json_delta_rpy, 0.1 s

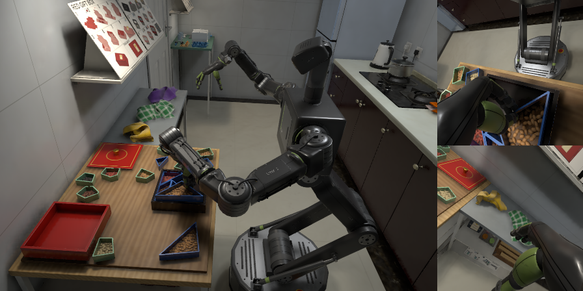R 422 -413 241, 0 0 -100, 100 0 0, 96, tips 15 -12 123, 21 106 124, 4 106 125, -13 107 122, -28 104 102. L 456 174 82, 13 21 -97, 65 72 25, 0, tips 15 -38 124, 22 -51 125, 6 -52 125, -10 -43 56, -22 -42 51. Base. Camera 344 1011 798, 1 -84 -54, -100 -4 4

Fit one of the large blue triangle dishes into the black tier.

{"left": {"position": {"x": -0.4, "y": 0.0, "z": -2.9}}}
